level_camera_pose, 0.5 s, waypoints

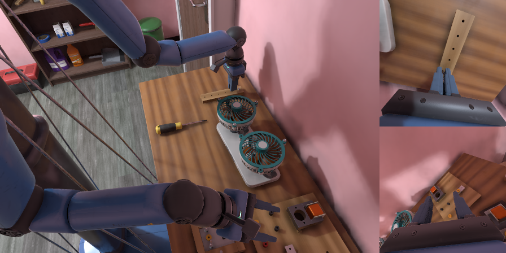R 129 582 198, 80 60 1, -26 36 -90, 51. L 118 716 803, 0 100 0, -32 0 95, 8. Base. Camera 768, -6 76 64, 100 8 0
R532645300580560501474536410051 L530679451500600500468500595008 B500500500

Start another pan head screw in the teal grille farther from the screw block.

L529661432500600499424500565000
